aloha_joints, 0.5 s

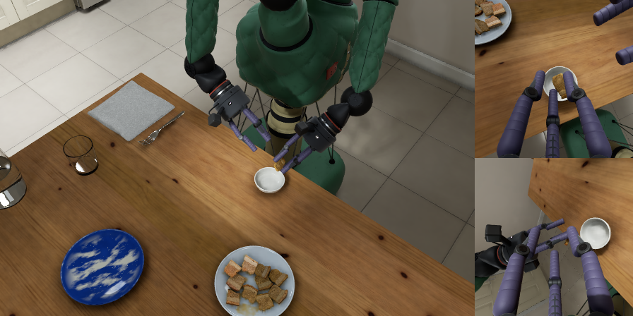R joints 89 2 23 125 86 58 49, 248 -515 184, 85 -1 -52, -33 -78 -53, 45. L joints -51 77 8 69 63 36 100, 307 -491 110, -33 -69 -64, -89 0 46, 31. Torso joints 211. Camera 672 -1105 1000, -41 48 -78, 76 65 0
[-0.886, 1.337, 0.136, 1.201, 1.107, 0.630, 1.742, 0.31, 1.545, 0.043, 0.402, 2.176, 1.501, 1.017, 0.861, 0.44, 0.211]

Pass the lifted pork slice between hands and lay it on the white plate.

[-0.822, 1.318, 0.099, 1.264, 1.234, 0.702, 2.364, 0.28, 1.453, 0.027, 0.460, 2.216, 1.633, 0.975, 0.767, 0.44, 0.211]
